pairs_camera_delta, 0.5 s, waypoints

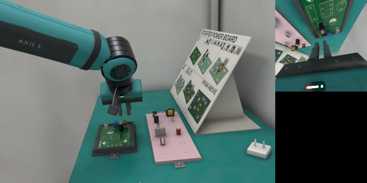R -40 60 766, 4 61 79, -100 9 -1, 14. Camera 344, -8 -95 -29

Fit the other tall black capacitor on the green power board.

position x=+87 y=-12 z=+17 rotation rx=+1.8 ry=+12.9 rz=+3.7 grip=+14
